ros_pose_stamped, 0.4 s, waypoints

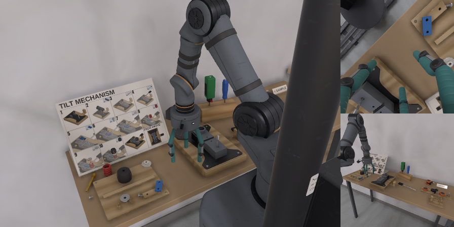R 475 21 101, 0 0 -100, 0 100 0, 95. Base. Camera -223 421 772, 77 -38 -52, -47 -88 -5
pose: {position: {x: 0.4750, y: 0.0211, z: 0.1008}, orientation: {x: 0.002, y: 1.000, z: -0.001, w: 0.001}}
gripper: {position: 0.0946}
base: {forward: 0.0000, left: 0.0000, turn_left: 0.000}

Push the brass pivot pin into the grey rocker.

pose: {position: {x: 0.4755, y: 0.0187, z: 0.0999}, orientation: {x: 0.002, y: 1.000, z: 0.000, w: 0.001}}
base: {forward: -0.0013, left: 0.0186, turn_left: 0.000}
